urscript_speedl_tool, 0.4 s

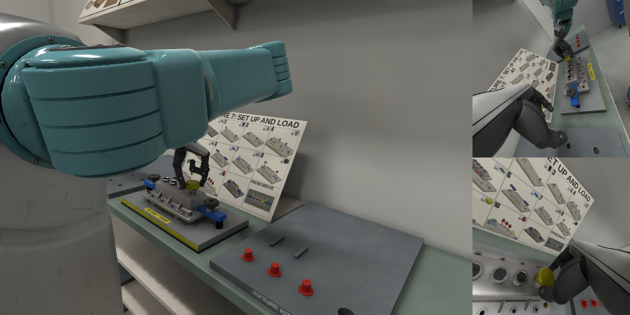R -102 244 661, 0 100 0, 95 1 31, 19, tips 13 23 124, 14 69 126, 7 45 62. L -336 181 859, 0 100 0, -99 0 13, 30, tips 15 -16 124, 15 -78 125, 7 -44 74. Base. Camera 355, 1 25 97, 100 -4 0

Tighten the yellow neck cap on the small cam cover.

speedl(in_tool([-0.001, -0.001, 0.000, -0.01, 0.00, 1.47]), a=5) # right
rq_move(245) # right
set_thumb([0.000, 0.000, 0.000]) # right
set_index([0.000, 0.000, 0.000]) # right
set_middle([0.000, 0.000, 0.000]) # right
speedl(in_tool([0.000, 0.000, 0.000, 0.00, 0.00, 0.00]), a=5) # left
rq_move(177) # left
set_thumb([0.000, 0.000, 0.000]) # left
set_index([0.000, 0.000, 0.000]) # left
set_middle([0.000, 0.000, 0.000]) # left
set_base([0.000, 0.000, 0.000])
